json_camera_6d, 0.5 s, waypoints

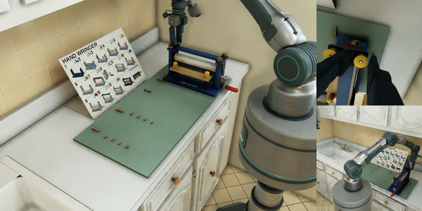R 107 -344 1561, 4 78 63, 61 -52 60, 33. Base. Camera 852, -2 -80 -60
{"arm": {"position": [0.107, -0.344, 1.561], "rotation": [-0.789, -0.361, 0.497, 0.613, -0.515, 0.599], "gripper": 0.033}, "base": [0.000, 0.000, 0.000]}

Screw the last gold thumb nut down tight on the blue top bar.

{"arm": {"position": [0.090, -0.344, 1.562], "rotation": [-0.907, 0.260, -0.330, -0.420, -0.576, 0.701], "gripper": 0.033}, "base": [0.000, 0.000, 0.000]}
